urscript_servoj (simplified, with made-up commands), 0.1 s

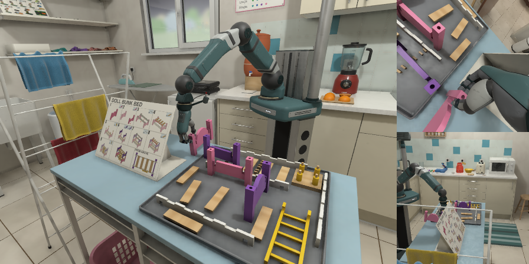R joints -14 43 84 48 -21, 590 133 102, -43 -32 -84, 70 46 -54, 19, tips 16 30 123, 20 63 125, 4 64 124. Torso joints 637. Base. Camera 850 930 462, -32 -87 -37, -93 36 -4
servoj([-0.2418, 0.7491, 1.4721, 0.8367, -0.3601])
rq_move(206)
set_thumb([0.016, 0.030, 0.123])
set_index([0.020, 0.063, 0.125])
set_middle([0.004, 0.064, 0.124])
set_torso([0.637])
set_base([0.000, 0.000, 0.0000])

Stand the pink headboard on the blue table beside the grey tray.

servoj([-0.2408, 0.7555, 1.4737, 0.8299, -0.3610])
rq_move(244)
set_thumb([0.017, 0.041, 0.120])
set_index([0.021, 0.054, 0.122])
set_middle([0.004, 0.061, 0.123])
set_base([0.000, 0.000, -0.0001])
